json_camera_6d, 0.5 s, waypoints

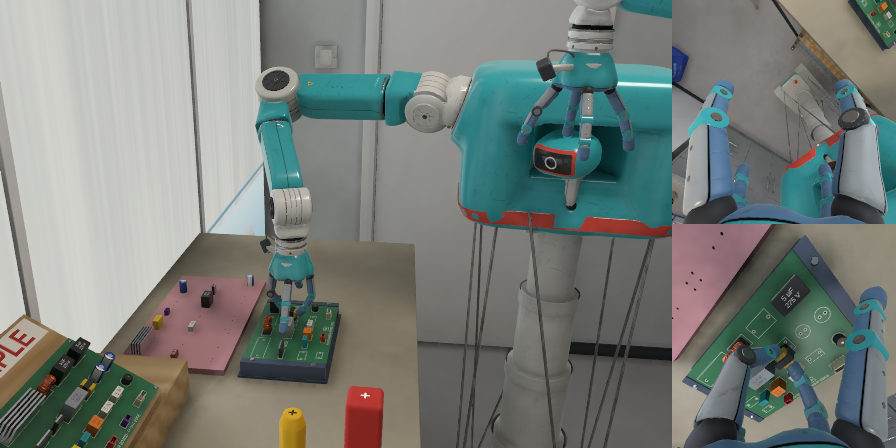R -87 167 1252, -1 94 35, 99 5 -9, 14, tips 0 -14 124, 92 0 112, 0 14 124, -93 0 112. L 346 -121 922, -2 93 36, -98 -8 17, 126, tips 0 73 123, 73 0 123, 0 -73 123, -73 0 123. Base. Camera 1512, 2 -93 -35
{"right": {"position": [-0.087, 0.167, 1.252], "rotation": [0.105, -0.351, 0.931, 0.994, 0.050, -0.093], "gripper": 0.014, "thumb": [0.000, -0.014, 0.124], "index": [0.092, 0.000, 0.112], "middle": [0.000, 0.014, 0.124], "ring": [-0.093, 0.000, 0.112]}, "left": {"position": [0.346, -0.121, 0.922], "rotation": [-0.191, 0.346, -0.918, -0.981, -0.082, 0.174], "gripper": 0.126, "thumb": [0.000, 0.073, 0.123], "index": [0.073, 0.000, 0.123], "middle": [0.000, -0.073, 0.123], "ring": [-0.073, 0.000, 0.123]}, "base": [0.000, 0.000, 0.000]}

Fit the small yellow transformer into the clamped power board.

{"right": {"position": [-0.087, 0.169, 1.252], "rotation": [0.114, -0.355, 0.928, 0.993, 0.082, -0.090], "gripper": 0.000, "thumb": [0.000, -0.010, 0.122], "index": [0.093, 0.000, 0.112], "middle": [0.000, 0.008, 0.121], "ring": [-0.092, 0.000, 0.112]}, "left": {"position": [0.346, -0.121, 0.922], "rotation": [-0.191, 0.346, -0.919, -0.981, -0.082, 0.173], "gripper": 0.126, "thumb": [0.000, 0.073, 0.123], "index": [0.073, 0.000, 0.123], "middle": [0.000, -0.073, 0.123], "ring": [-0.073, 0.000, 0.123]}, "base": [0.000, 0.000, 0.000]}
